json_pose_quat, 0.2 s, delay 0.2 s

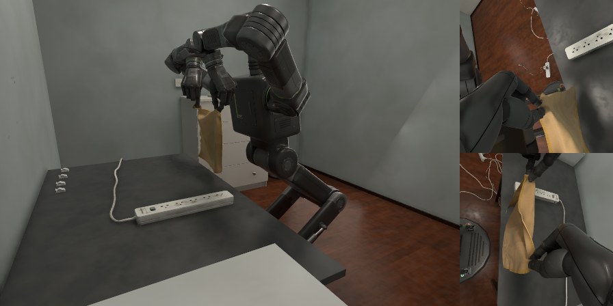R 276 -91 1020, -12 -19 -97, 51 83 -23, 0, tips 14 41 125, 16 53 126, 6 45 63, -10 43 56, -22 42 51. L 275 104 1020, -7 -37 -93, 30 -89 34, 0, tips 16 -39 124, 17 -53 125, 7 -45 62, -11 -43 56, -22 -42 51. Camera 676 952 1118, -45 -85 -26, -89 46 0
{"right": {"position": [0.276, -0.091, 1.020], "rotation": [0.033, -0.272, -0.955, 0.110], "gripper": 0.000, "thumb": [0.014, 0.041, 0.125], "index": [0.016, 0.053, 0.126], "middle": [0.006, 0.045, 0.063], "ring": [-0.010, 0.043, 0.056], "little": [-0.022, 0.042, 0.051]}, "left": {"position": [0.275, 0.104, 1.020], "rotation": [0.183, 0.970, 0.145, -0.061], "gripper": 0.000, "thumb": [0.016, -0.039, 0.124], "index": [0.017, -0.053, 0.125], "middle": [0.007, -0.045, 0.062], "ring": [-0.011, -0.043, 0.056], "little": [-0.022, -0.042, 0.051]}}

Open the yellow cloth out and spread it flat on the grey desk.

{"right": {"thumb": [0.019, 0.073, 0.110], "index": [0.023, 0.021, 0.109], "middle": [0.006, 0.044, 0.064], "little": [-0.021, 0.041, 0.052]}, "left": {"position": [0.275, 0.105, 1.020], "thumb": [0.018, -0.066, 0.111], "index": [0.021, -0.026, 0.111], "middle": [0.007, -0.045, 0.063], "ring": [-0.011, -0.042, 0.056], "little": [-0.021, -0.042, 0.051]}}
